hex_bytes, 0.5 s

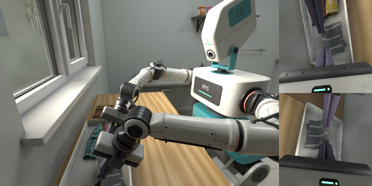R -139 401 445, -36 78 -51, -88 -46 -9, 3. L -126 405 360, -47 86 21, 88 46 9, 3. Base. Camera 485, -1 34 94, 100 1 0

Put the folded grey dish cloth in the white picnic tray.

7E6816839800800800FF47EC7E583E80E802806FE8800800800
